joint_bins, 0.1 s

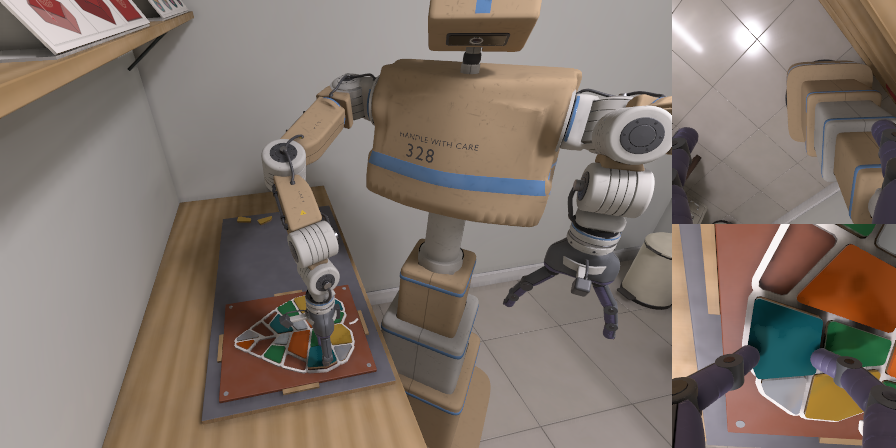R joints 76 8 -106 63 -68 -5 -77, 422 -148 54, 0 0 -100, -73 -68 0, 38, tips 0 -27 146, 0 28 147. L joints 119 40 -110 125 -76 17 -96, 324 262 284, 0 0 -100, 0 -100 0, 126, tips 0 75 146, 0 -74 147. Torso joints 624. Base. Camera 868 157 753, -72 -42 -55, -49 87 -3

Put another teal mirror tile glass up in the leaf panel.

127 127 127 125 129 129 126 47 128 128 128 128 128 128 128 128 128 128 128 128 128 255 128 128 128 128 128 128 128 128 128 128
